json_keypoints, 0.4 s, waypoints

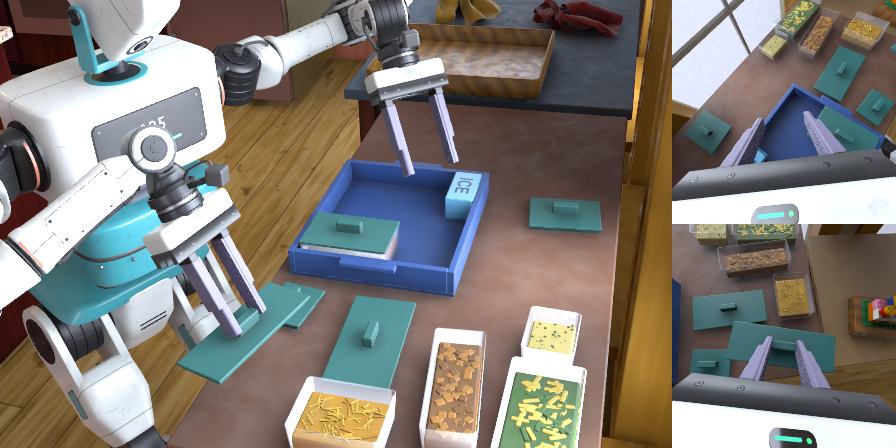R 466 -101 134, 46 10 -88, 21 -98 0, 43. L 426 345 172, 52 -20 -83, -35 -94 1, 73. Base. Camera 1224 -616 839, -62 58 -53, 71 71 -6
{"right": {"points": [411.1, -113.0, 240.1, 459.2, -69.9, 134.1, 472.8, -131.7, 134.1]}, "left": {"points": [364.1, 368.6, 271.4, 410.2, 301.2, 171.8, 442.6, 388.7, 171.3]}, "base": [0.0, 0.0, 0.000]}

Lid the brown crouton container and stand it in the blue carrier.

{"right": {"points": [411.3, -112.8, 242.6, 460.3, -74.6, 136.5, 471.8, -126.7, 136.5]}, "left": {"points": [364.5, 369.2, 271.7, 410.1, 301.3, 172.3, 443.1, 388.6, 171.7]}, "base": [-0.1, 0.0, 0.000]}
